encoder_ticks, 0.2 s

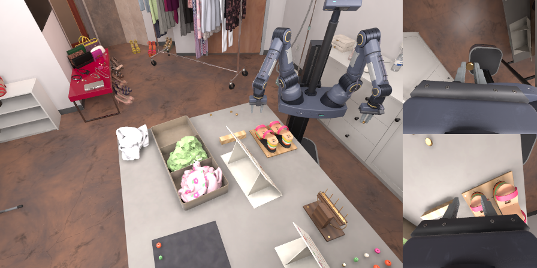R joints -29 6 -66 122 -14 44 143, 287 -401 162, 0 1 -100, -15 99 0, 52. L joints -68 28 -84 120 11 52 -21, 352 247 205, 0 0 -100, -2 -100 0, 18. Torso joints 557. Base. Camera 1583 -456 1241, -68 -19 -71, -20 98 -7
1724,2117,1292,3436,1886,2549,3678,52,1270,2366,1095,3411,2168,2644,1813,18,557,0,0,2048

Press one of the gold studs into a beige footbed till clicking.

1913,2180,1304,3381,2018,2523,3514,42,1270,2367,1095,3411,2168,2644,1813,0,557,0,0,2048
